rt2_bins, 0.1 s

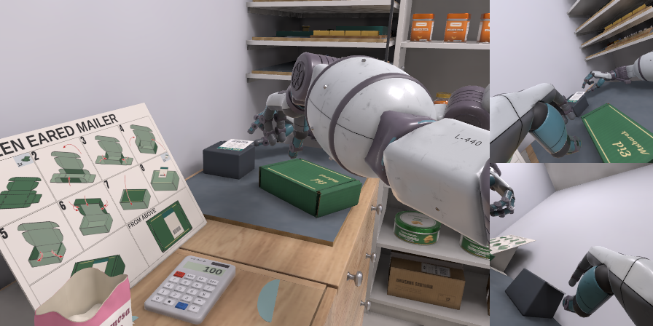R 966 -290 101, 63 62 -46, 32 33 89, 12, tips 22 35 154, 23 81 155, 9 54 93. L 761 15 177, 16 -34 -93, -78 53 -33, 38, tips 21 -28 154, 30 -87 155, 6 -88 155. Base. Camera 466 859 422, 40 -86 -31, -90 -43 1

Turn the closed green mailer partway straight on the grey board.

0 127 127 128 128 128 128 230 128 128 128 128 128 128 128 128 128 127 124 127 125 132 142 174 128 128 128 128 128 128 128 128 128 128 128 128
